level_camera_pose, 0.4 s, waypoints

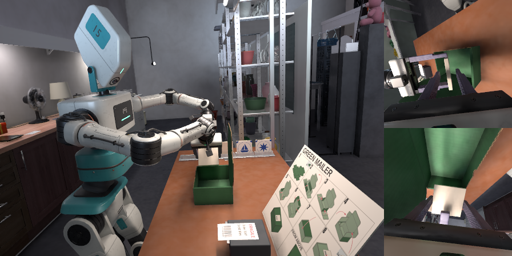R 44 397 1101, 5 70 71, -100 0 8, 95. L 50 381 1125, -5 71 -70, 6 70 71, 50. Base. Camera 552, -2 23 97, 100 8 0
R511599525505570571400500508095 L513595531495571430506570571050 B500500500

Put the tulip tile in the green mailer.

R511599525505570571400500508085 L513594533494571430506570571050
